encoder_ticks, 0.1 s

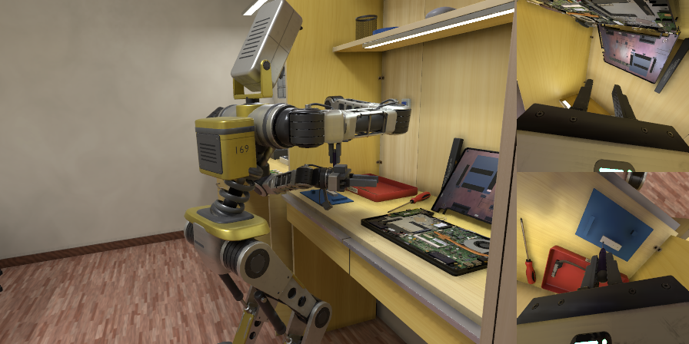R joints 89 16 -81 96 90 -99 58, 408 -5 149, 0 0 -100, -38 92 0, 13. L joints 32 -3 -89 108 -34 -42 62, 260 -274 140, 46 -89 0, 89 46 0, 36. Torso joints 312. Base. Camera -572 -837 399, 58 78 -22, 80 -60 -5
3064,2225,1123,3143,3075,927,2710,13,2416,2014,1032,3282,1660,1570,2752,36,312,0,0,2048

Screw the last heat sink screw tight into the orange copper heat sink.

3069,2291,1144,3204,3093,907,2542,0,2416,2013,1032,3281,1660,1570,2752,36,312,0,0,2048
